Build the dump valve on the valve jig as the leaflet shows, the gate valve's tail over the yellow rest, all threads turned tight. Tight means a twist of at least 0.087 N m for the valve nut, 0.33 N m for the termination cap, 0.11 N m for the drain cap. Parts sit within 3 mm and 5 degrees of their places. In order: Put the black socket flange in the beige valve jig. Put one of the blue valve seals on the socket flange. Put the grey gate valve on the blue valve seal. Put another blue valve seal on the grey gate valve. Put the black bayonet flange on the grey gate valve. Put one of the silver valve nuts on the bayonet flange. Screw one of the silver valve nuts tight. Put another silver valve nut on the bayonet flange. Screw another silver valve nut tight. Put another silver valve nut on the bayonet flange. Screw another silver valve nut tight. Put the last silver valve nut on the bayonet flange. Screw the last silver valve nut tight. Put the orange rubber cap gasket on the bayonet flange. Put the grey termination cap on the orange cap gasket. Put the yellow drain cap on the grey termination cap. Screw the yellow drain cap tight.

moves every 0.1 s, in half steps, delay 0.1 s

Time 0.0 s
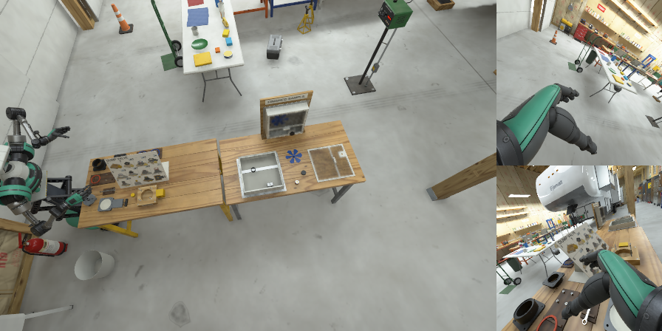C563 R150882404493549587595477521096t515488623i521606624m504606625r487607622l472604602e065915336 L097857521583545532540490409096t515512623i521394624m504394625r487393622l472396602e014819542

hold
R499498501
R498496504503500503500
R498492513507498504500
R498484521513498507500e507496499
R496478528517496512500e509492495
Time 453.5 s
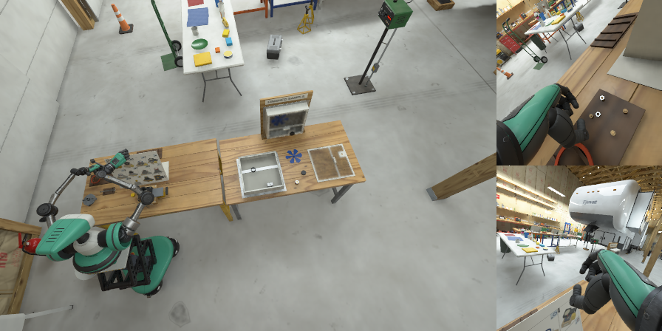C563 R254832448506572569569447550013t517527606i517567608m507544574r490540566l478539559e284877381 L147926459516598493466499406012t517472607i517433608m507457574r490460566l478461560e103876360

L510504499501526499500t501496498i501504498m500500498r500499498l501499499
L517508500500544500500t500499499i500501499m499500500r500499500l501500500
L521508499500554500500t500497499i500503499m500500499r500500499l500500499
L520508498500550497500t500501501i500499501m500500501r500500501l500500501
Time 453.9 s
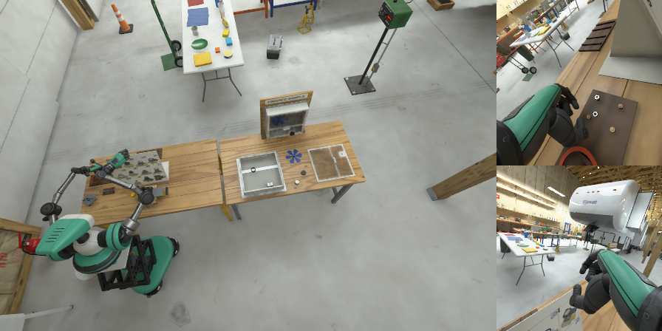C563 R254832448506572569569447550013t517527606i517567608m507544574r490540566l478539559e284877381 L150928459514598490441500419009t517470605i518435607m506457574r490459565l479461559e109882364

L513506499501536499500
L507502499500518500500
hold
L500498500500500500500
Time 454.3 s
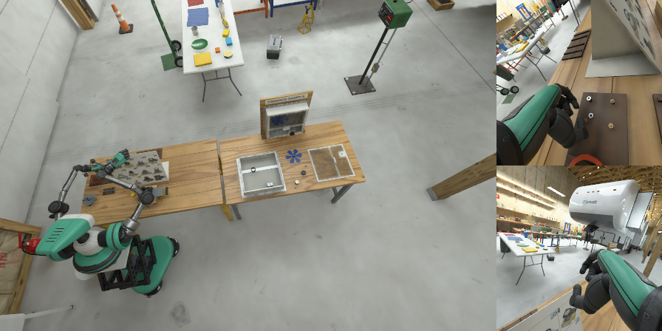C563 R254832448506572569569447550013t517527606i517567608m507544574r490540566l478539559e284877381 L152929459513598487429500430010t518471606i518435607m506457574r490460566l479461560e116884367

hold
L500500500
L503502497
L504506493
L506508492
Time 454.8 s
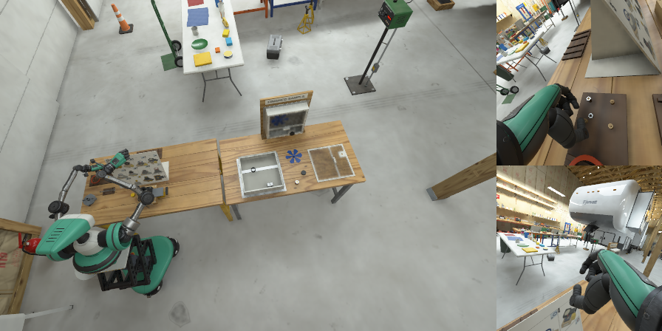C563 R254832448506572569569447550013t517527606i517567608m507544574r490540566l478539559e284877381 L152929459513598488429500430010t518471606i518435607m506457574r490460566l479461560e115884367

L504508493
L506508494e493494496
L507508493e492494497
L507506493
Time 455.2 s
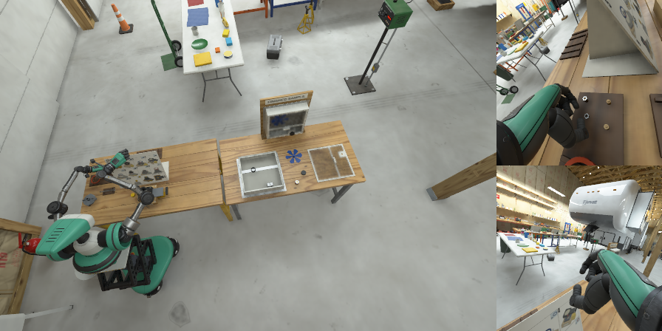C563 R254832448506572569569447550013t517527606i517567608m507544574r490540566l478539559e284877381 L153931457512598488429500430010t518471606i518435607m506457574r490460566l479461560e113883366

L506506492
L504506493
L503508494
L501510499
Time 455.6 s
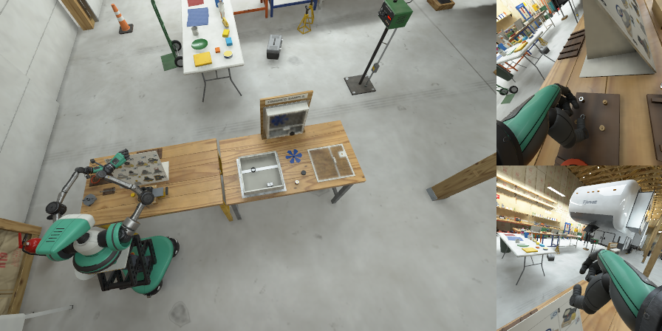C563 R254832448506572569569447550013t517527606i517567608m507544574r490540566l478539559e284877381 L154933456513598488429500430010t518471606i518435607m506457574r490460566l479461560e112884365

L500510500
L500510500
L501508499
L501508499
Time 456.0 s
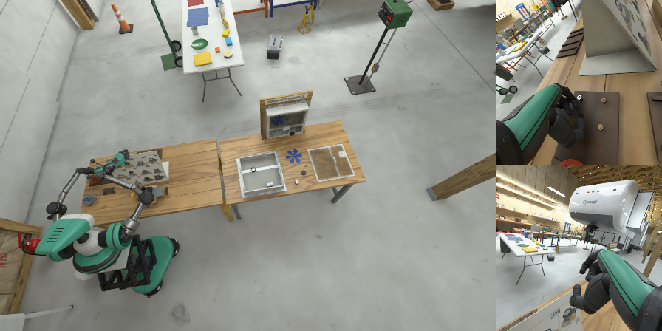C563 R254832448506572569569447550013t517527606i517567608m507544574r490540566l478539559e284877381 L154935456513598488429500430010t518471606i518435607m506457574r490460566l479461560e111885365

L500506500
L500506500
L501504499
L501506499
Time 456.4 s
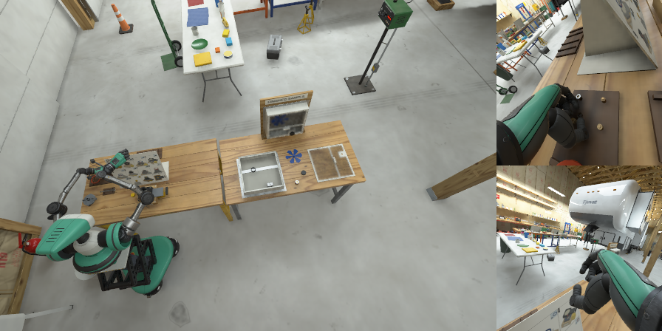C563 R254832448506572569569447550013t517527606i517567608m507544574r490540566l478539559e284877381 L155936456513598488429501429010t517471606i518435607m506457574r490460566l479461560e111886365

L500498500
hold
Li499500501
hold
hold
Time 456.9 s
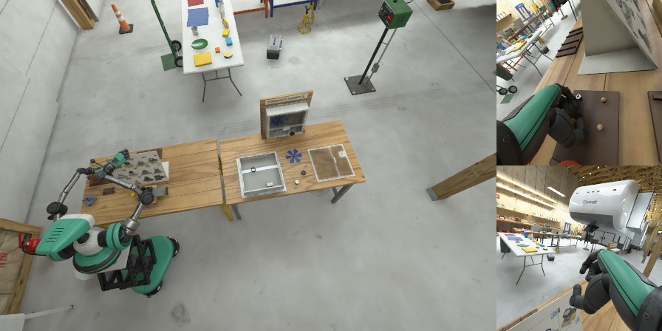C563 R254832448506572569569447550013t517527606i517567608m507544574r490540566l478539559e284877381 L155936456513598488429500430010t517471606i517435608m506457574r490460566l479461560e112886365

hold
Lt500496500i501505500
Lt500495500
Li501506500
Li500505500
Li500505500
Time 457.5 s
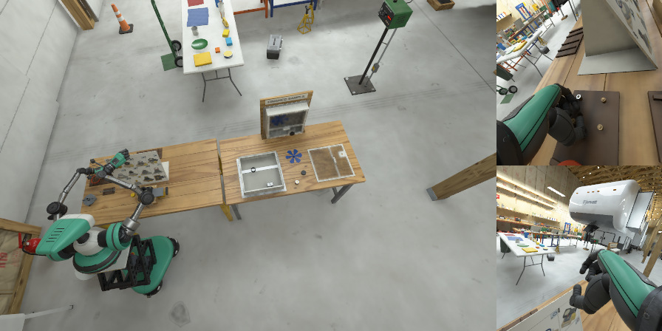C563 R254832448506572569569447550013t517527606i517567608m507544574r490540566l478539559e284877381 L155936456513598488429500430003t518467606i518439608m506457574r490460566l479461560e112886365

Lt500499500i501505500
Lt500498500i501505500
L500502497t500501500i500501499
Lt500498499i500502498m500500499r500500499l500500499
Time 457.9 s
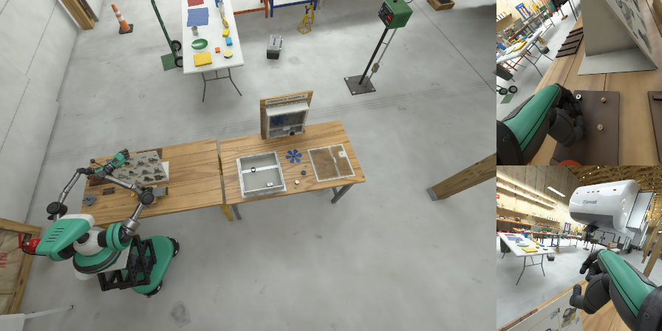C563 R254832448506572569569447550013t517527606i517567608m507544574r490540566l478539559e284877381 L155936456513598488429500430000t517466606i519444609m506457574r490460566l479461560e112886365

L500502500t500497498i500503497m500500497r500500497l500500497
Li501504498l501500497
Lm500500497r500500497
Lm500500497r500500497l501499498
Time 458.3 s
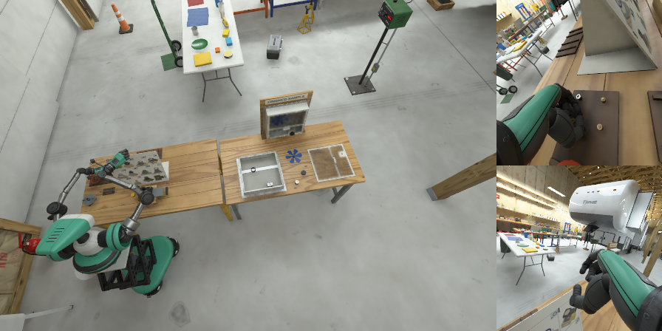C563 R254832448506572569569447550013t517527606i517567608m507544574r490540566l478539559e284877381 L155936456513598488429500430000t517465606i519444608m506457572r490460564l478461558e112886365

L501502499t500498500i500503499m500500497l500500498
Lm500500497r500499498l500500498
Ll500500499
L499502499r500499499
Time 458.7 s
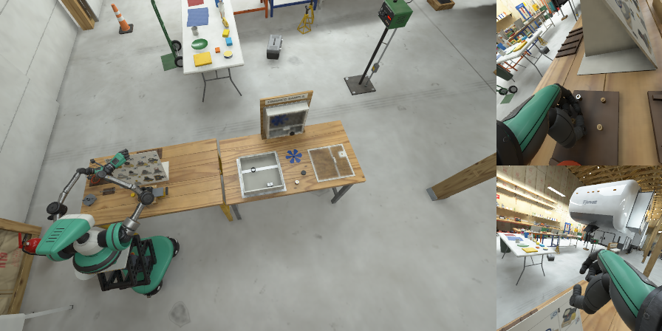C563 R254832448506572569569447550013t517527606i517567608m507544574r490540566l478539559e284877381 L155936456513598488429500429000t517465606i519444608m507457568r490459561l479460555e112886365

Lt501497499l500499499
Li501504498m500499499r500499498
L500500500t501496498i501505498m500499498l500499498
L500498500m500499497r500499497
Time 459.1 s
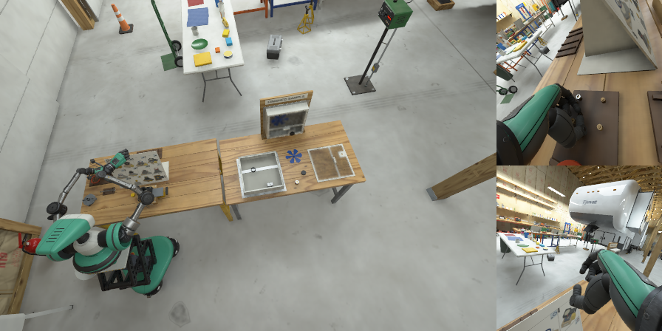C563 R254832448506572569569447550013t517527606i517567608m507544574r490540566l478539559e284877381 L155936456513598488429500430000t518465606i519445608m507456567r490458559l478459554e111886365

L500492500l500499498
L500486500t500497499i501503498
L500482500t499498499i500502498m500500501l501500500
L501484499m500500502r500500502l501501501
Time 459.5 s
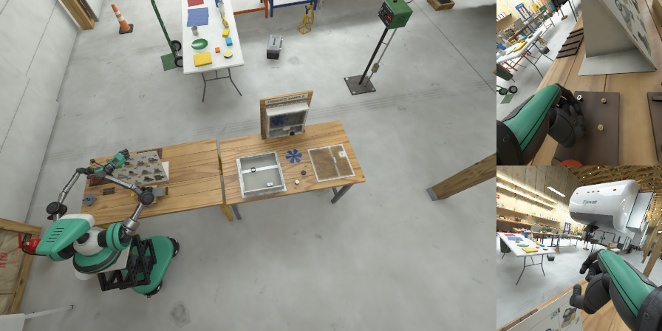C563 R254832448506572569569447550013t517527606i517567608m507544574r490540566l478539559e284877381 L155934456513598488429500430000t518465606i519445608m507455564r490458557l478458552e111885365

L501488499t500498499m500501503r500501502l501501502
Lr500501502
hold
hold
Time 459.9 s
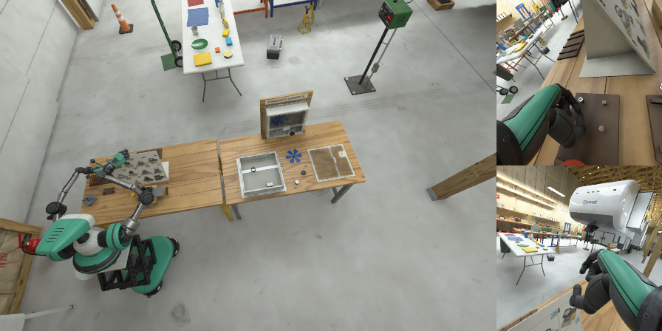C563 R254832448506572569569447550013t517527606i517567608m507544574r490540566l478539559e284877381 L155932456513598488429500430000t518465606i519445608m507456567r490459559l479459554e111884365

L500496497
L499492493
L499488487
L499484482
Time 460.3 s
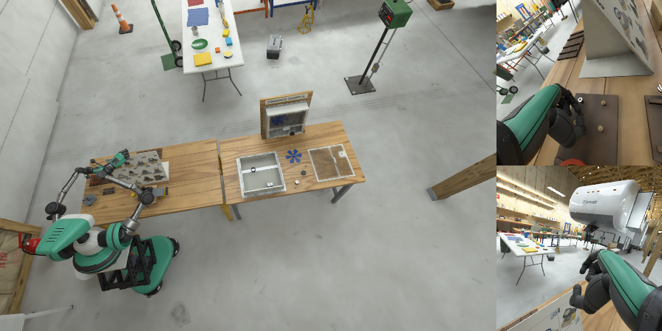C563 R254832448506572569569447550013t517527606i517567608m507544574r490540566l478539559e284877381 L155931455513598488429500430000t518465606i519445608m507457567r490459559l479459554e111884365

L502480473
L504478466
L507474461500498500500
L510472455e462474475
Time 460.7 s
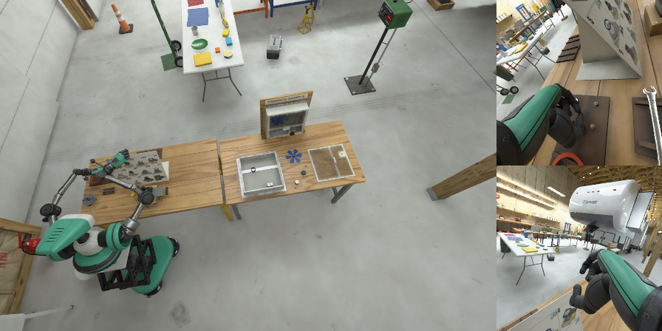C563 R254832448506572569569447550013t517527606i517567608m507544574r490540566l478539559e284877381 L155927449513598488429501429000t518465606i519445608m507457567r490459559l479459554e104882361

L513474452t500497499i501503499
L517474454499498501500t500497498i501504498m500499499
L521476455t500496498m500499498r500499499l500500499
L525478457r500499498l500499498
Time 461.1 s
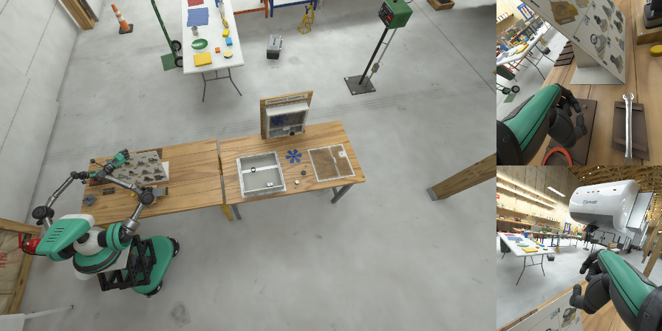C563 R254832448506572569569447550013t517527606i517567608m507544574r490540566l478539559e284877381 L158922440512599488430500428000t518465606i519445608m507456567r490459559l479459554e097877356

L528478457499498499500m500500497
L531478460t500495498i500505498r499499498l500499498
L534480460500498500500m500499498r499499498
L536484463500498500500e495476489
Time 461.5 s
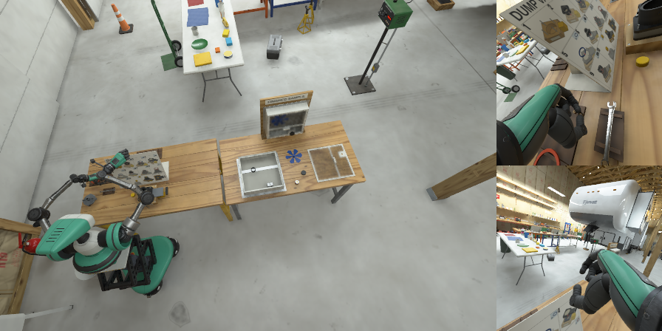C563 R254832448506572569569447550013t517527606i517567608m507544574r490540566l478539559e284877381 L164918431513599488431500427000t518465606i519445608m507456564r490457557l478458552e093874352

L538484464500498500500e497478491
L541484464499498499500t501496498i501504498e502480496
L542484466499496499500t500497499i500503499m500501502r500501502l501501501e503482497
L543486467m500501503r500501503l501501502
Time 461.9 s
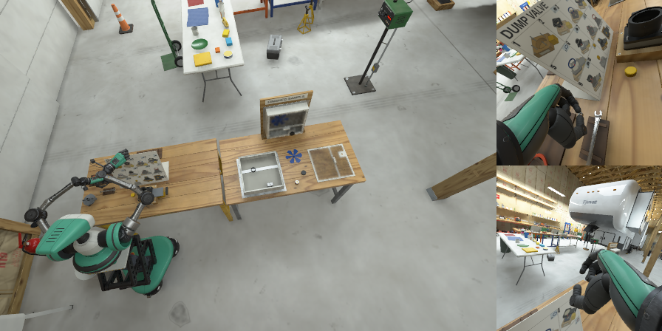C563 R254832448506572569569447550013t517527606i517567608m507544574r490540566l478539559e284877381 L173914424513598488432500426001t518465606i519445609m507455563r490457556l478458551e092870350

L545486469500498500500m500501504l501501503
L546488470500498500500i501503498r500501502
L547488471500496500500
L547490474
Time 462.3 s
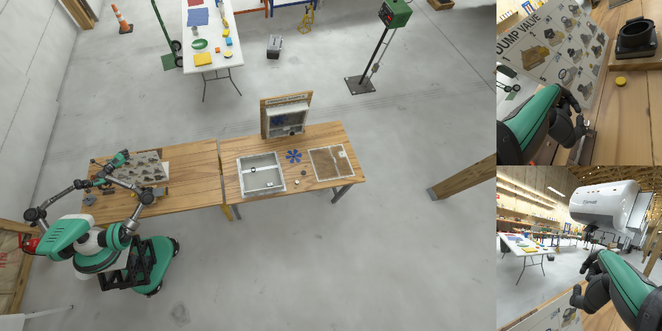C563 R254832448506572569569447550013t517527606i517567608m507544574r490540566l478539559e284877381 L182912417513598489434500425000t517465607i519445609m507456567r490458560l479459554e094866350

L549490476500496500500
L549492476
L550492477500496500500e528476512
L550494480e529472511
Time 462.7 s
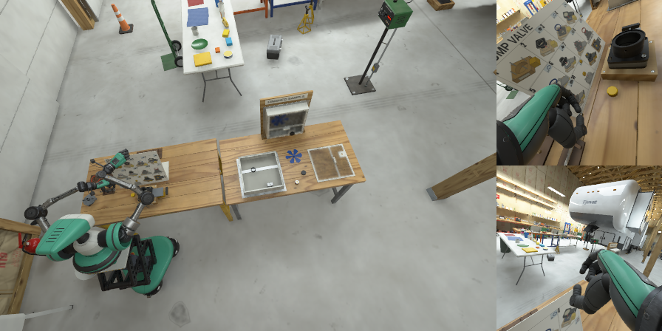C563 R254832448506572569569447549013t517527606i517567608m507544574r490540566l478539559e284877381 L192910412514598489436500423000t517465607i519445609m507456567r490459560l479459554e098863353

L551494481500498500500e535480516
L553494483500498500500e534482515
L553496486500496500500e536482515
L553498489e539482515
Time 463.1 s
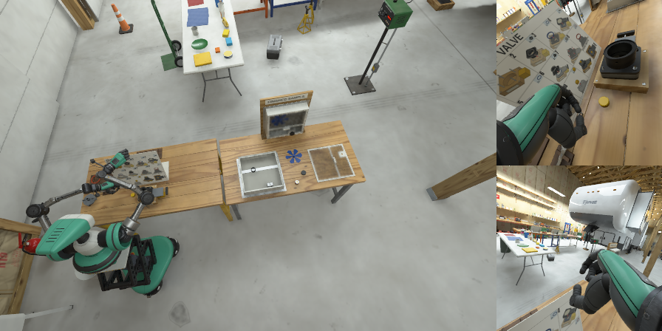C563 R254832448506572569569447549013t517527606i517567608m507544574r490540566l478539559e284877381 L203909408514598489437500422000t518465607i519445609m507456567r490459560l479459554e105858355

L554498490501496501500e541486517
L554498490e543488517
L555500491501498499500e546490517
L555502497501496499500
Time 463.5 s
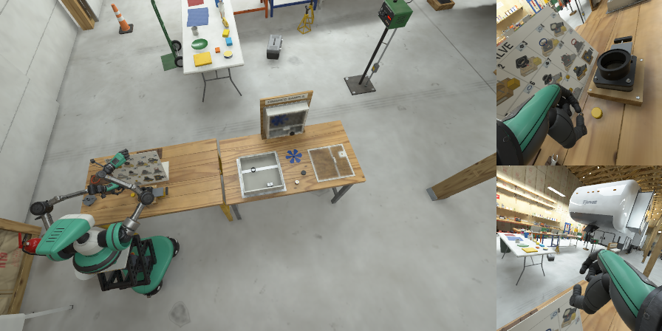C563 R254832448506572569569447549013t517527606i517567608m507544574r490540566l478539559e284877381 L215909406513599489439500421000t518465607i519445609m507456567r490459560l479459554e113855359

L554502501
L554504504500498500500
L554506507500498500500
L552508511
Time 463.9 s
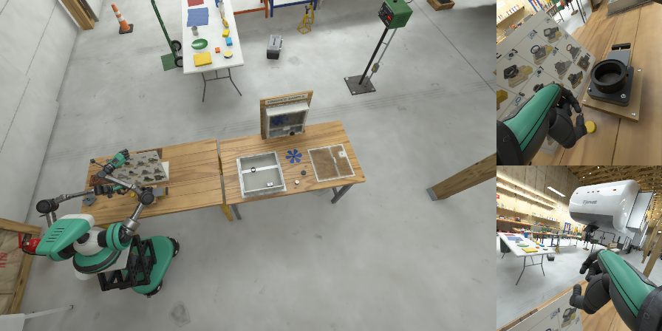C563 R254832448506572569569447549013t517527606i517567608m507544574r490540566l478539559e284877381 L226910407513599489440500420000t518465607i519445609m507456567r490459560l479459554e123854362

L551510515501498499500e552502511
L546510520
L542510521
L536510521500498500500t501497498m500500501
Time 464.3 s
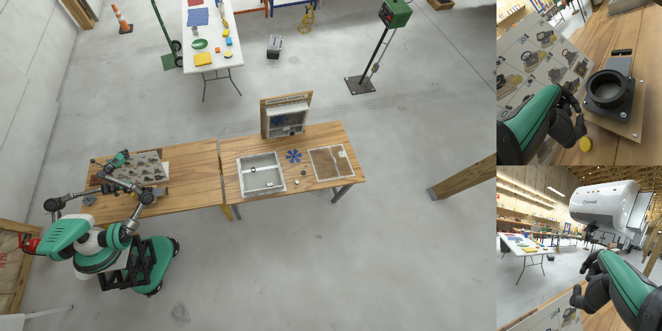C563 R254832448506572569569447550013t517527606i517567608m507544574r490540566l478539559e284877381 L236912410514598490441500419000t518465607i519445609m507456567r490459560l479459554e134855365

L529508519t501496498m499500500
L522506518t501497498
L515504513e514520509
L510504507e507520507
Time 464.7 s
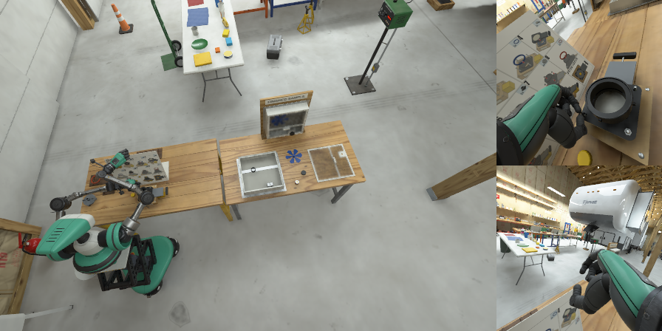C563 R254832448506572569569447550013t517527606i517567608m507544574r490540566l478539559e284877381 L242914414514598489442499419000t518465606i519445609m506456567r490459560l479459554e142858367

Lt500497499m501500501e501512504
hold
L500498500
hold
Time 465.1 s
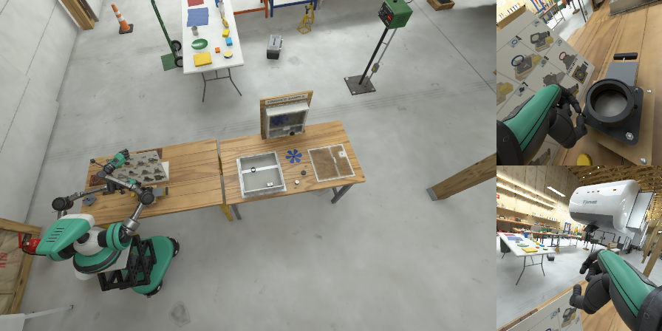C563 R254832448506572569569447550013t517527606i517567608m507544574r490540566l478539559e284877381 L243914415514598490442500418000t518465607i519445608m507456568r490459560l479459554e143861368

hold
L501502499e499506501
L503506500e497512503
L503508500e500518506
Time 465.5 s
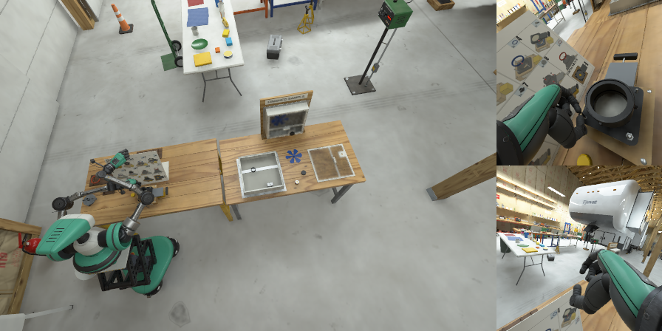C563 R254832448506572569569447550013t517527606i517567608m507544574r490540566l478539559e284877381 L243914415514598490442500418000t518465607i519445608m507456568r490459560l479459554e143862368

L503508500e501522507
L504508499501500499500e500518506
L501510499e500516506
L500508500e496516504
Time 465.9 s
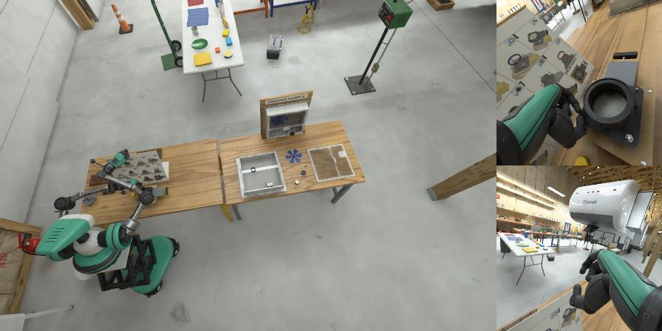C563 R254832448506572569569447550013t517527606i517567608m507544574r490540566l478539559e284877381 L244916415514598490442500418000t518465607i519445608m507456568r490459560l479459554e143865369

L500506500e497522506
L500506500e498518504
L499508499e498518504
L500498500e501494499
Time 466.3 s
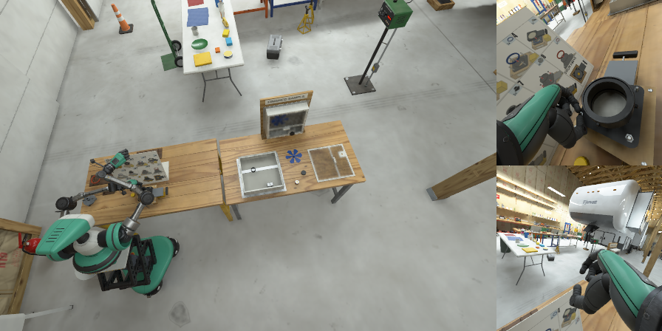C563 R254832448506572569569447550013t517527606i517567608m507544574r490540566l478539559e284877381 L244917415515598490442501418000t518465606i519445608m507456568r490459560l479459554e142869370

hold
hold
hold
hold
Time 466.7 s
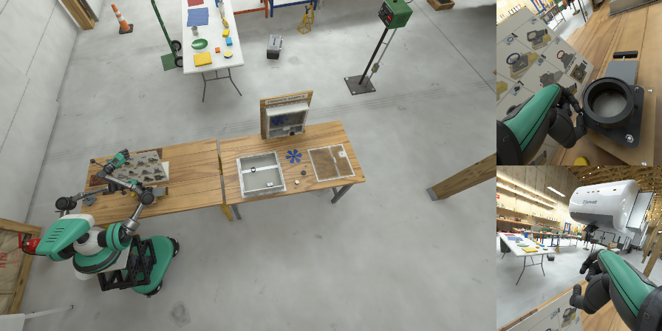C563 R254832448506572569569447550013t517527606i517567608m507544574r490540566l478539559e284877381 L244917415515598490442500418000t518465606i519445608m507456568r490459560l479459554e142868370

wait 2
L500500500
hold
L499502501
hold
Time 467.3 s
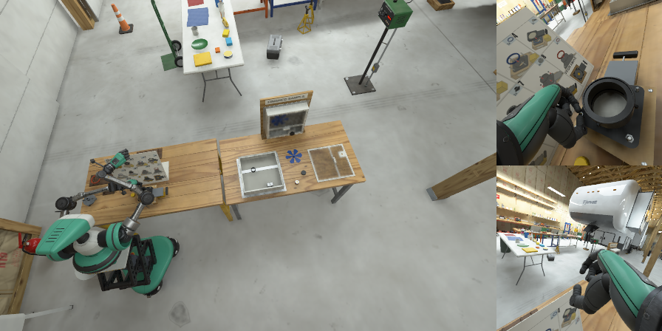C563 R254832448506572569569447550013t517527606i517567608m507544574r490540566l478539559e284877381 L244917415515598490442500418000t518465606i519445608m507456568r490459560l479459554e142868370

L497500500
L497500497
L499502496t501497499i500504498m500500499
Lr500499499
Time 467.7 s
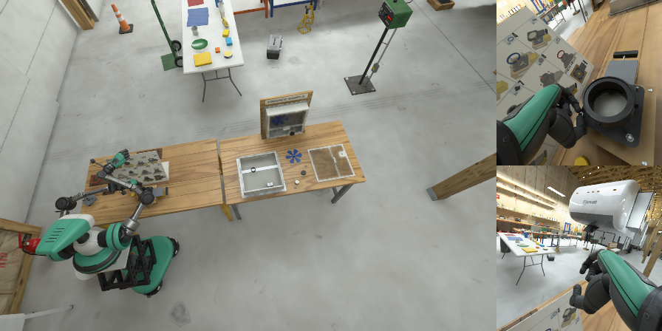C563 R254832448506572569569447550013t517527606i517567608m507544574r490540566l478539559e284877381 L243917415515598490442500418000t518465606i519445608m507456568r490459560l479459554e142868370

L503500497i500503498
L504498499
L506498500t500497499r500500501
L504500502i500502499
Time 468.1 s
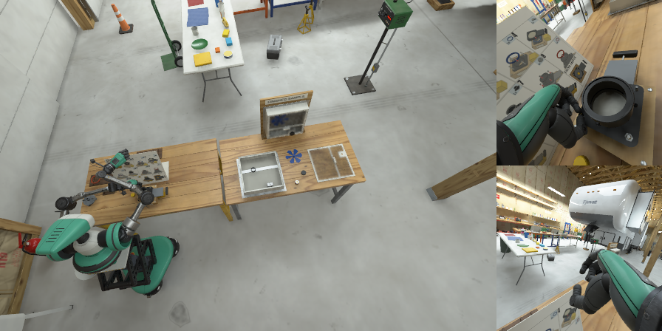C563 R254832448506572569569447550013t517527606i517567608m507544574r490540566l478539559e284877381 L244917415514598490442500418000t518466607i519445608m507456567r490458559l479459554e142868370

L500502503
hold
L499502501t501496498i501503499r500500499
Lt501495497m500500499l500500499
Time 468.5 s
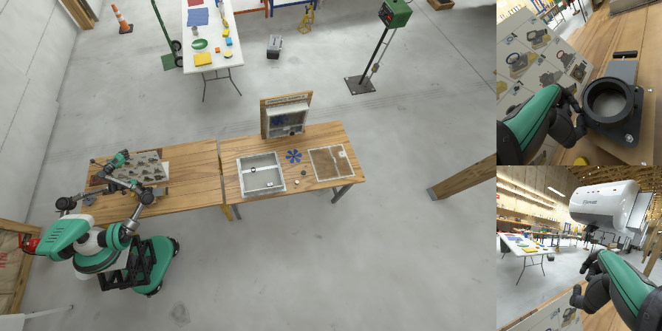C563 R254832448506572569569447550013t517527606i517567608m507544574r490540566l478539559e284877381 L244917415515598490442500418000t518466607i519446608m507456567r490458560l479459554e142869370

L500500500i501504498m500500498r500500498
Lt500494497m500500497r500499498l500499498
Lt500495498r500499498
Lt500497499i500502499m500500499
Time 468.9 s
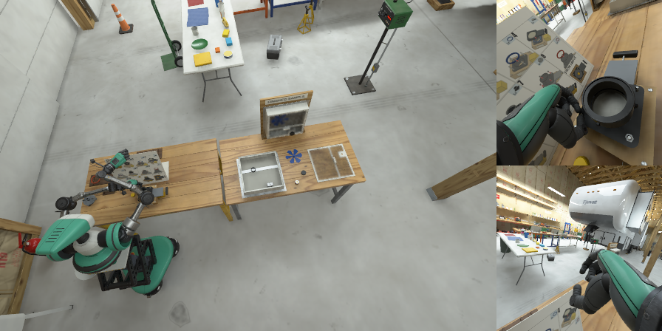C563 R254832448506572569569447550013t517527606i517567608m507544574r490540566l478539559e284877381 L244917415515598490442500418000t519466606i519446608m507456565r490458558l478459553e142869370

L500498500m500500501r500500501l500501501
L500496500m500500502r500501502e500510503
L500494500m500500503l501501502e500510503
L499498501499500501500e500514503
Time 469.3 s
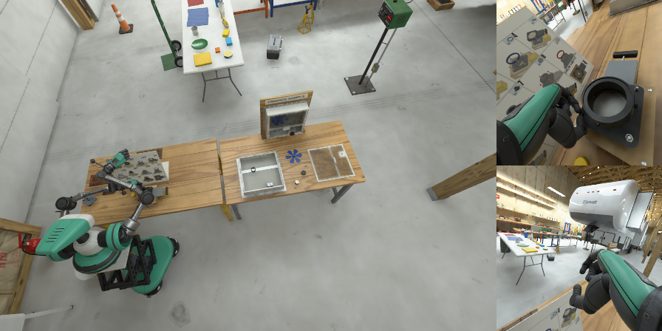C563 R254832448506572569569447550013t517527606i517567608m507544574r490540566l478539559e284877381 L244917415515598490442501418000t518466607i519445608m507456566r490458559l478459553e142870370

L497500503e499510501
L497506500e500510503
L499508499
L500508500
